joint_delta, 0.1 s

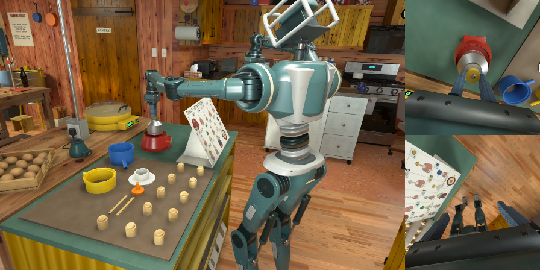R joints 119 37 -93 106 -63 98 -110, 395 -131 376, 0 0 -100, 0 -100 0, 110. L joints 82 39 -75 48 -101 94 -122, 600 383 185, -1 0 -100, -76 65 1, 30. Torso joints 483. Base. Camera -599 882 566, 77 -53 -36, -56 -83 3

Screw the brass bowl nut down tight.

R500500500499500500500500 L505495488491510499208470 B500500500
